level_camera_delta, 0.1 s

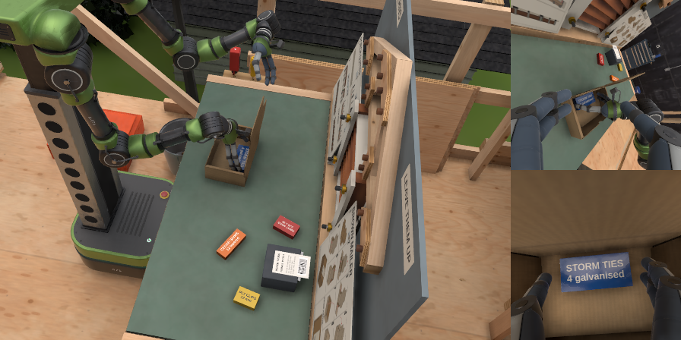R 36 1405 1126, 39 91 -9, -23 0 -97, 126, tips 0 -73 146, 12 72 147, -12 72 147. L 109 1192 1304, 11 55 -83, -52 -68 -52, 69, tips 0 44 146, 12 -43 146, -12 -42 146. Base. Camera 1472, 5 80 60, 100 -6 0

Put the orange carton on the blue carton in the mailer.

R485435488500502500500t500500500i500500500m500501500 L500500500500500500501t500500500i500499500m500500500 B500500500
